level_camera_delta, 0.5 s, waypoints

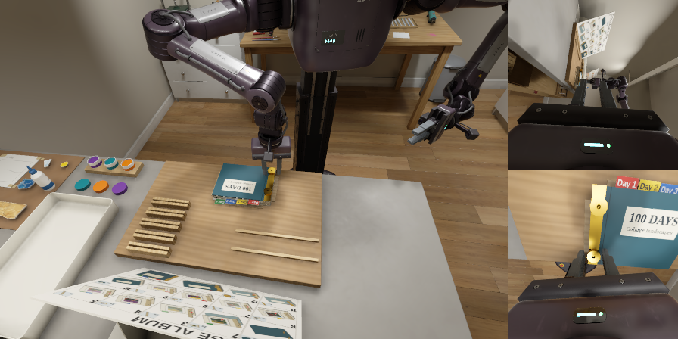R 8 597 543, -1 100 0, -100 -1 2, 32. L 440 531 588, -86 0 -52, 0 -100 0, 24. Base. Camera 663, -6 73 68, 100 8 0

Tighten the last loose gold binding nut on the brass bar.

R500499500500366499500 L500500500500500500500 B500500500
